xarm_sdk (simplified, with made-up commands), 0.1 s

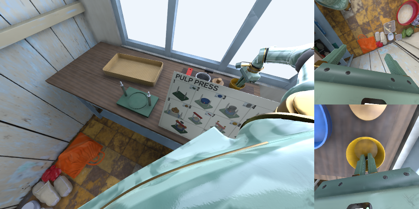R 322 -737 34, 0 2 -100, 85 -52 -1, 9. L 326 553 330, 0 0 -100, 0 100 0, 110. Base. Head -28 58. Camera 153 -33 556, 47 -25 -85, -47 -88 0
right.set_servo_cartesian([322.2, -737.4, 34.4, -179.3, -0.7, 58.5])
right.set_gripper_position(67)
left.set_servo_cartesian([326.2, 553.2, 330.2, -180.0, -0.2, -180.0])
left.set_gripper_position(850)
base.move(0.0, 0.0, 0.0)
head.move(-28.1, 58.0)

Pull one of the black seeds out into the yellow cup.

right.set_servo_cartesian([322.5, -737.5, 33.9, -179.2, -0.7, 58.5])
right.set_gripper_position(105)
left.set_servo_cartesian([326.0, 553.4, 330.2, -180.0, -0.2, -180.0])
head.move(-27.9, 58.0)
